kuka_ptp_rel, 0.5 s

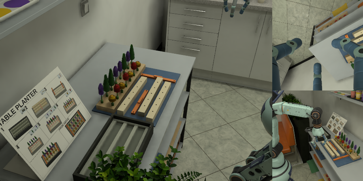R joints 16 -2 95 2 81 -60, 387 -104 421, 3 -1 -100, 72 69 2, 65, tips 0 -42 147, 34 19 147, -34 19 147. Torso joints 309. Base. Camera -96 1358 981, 49 -65 -59, -80 -60 0

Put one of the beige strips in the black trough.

PTP_REL {A1 -0.65, A2 0.59, A3 -0.52, A4 -0.25, A5 0.06, A6 0.68}
GRIP(59.6)
SET_thumb({thumb_x 0.0, thumb_y 3.2, thumb_z -0.5})
SET_index({index_x -0.1, index_y 0.1, index_z -0.3})
SET_middle({middle_x 0.1, middle_y 0.1, middle_z -0.3})
SET_base({forward 10.6, left 7.8, turn_left 0.91})
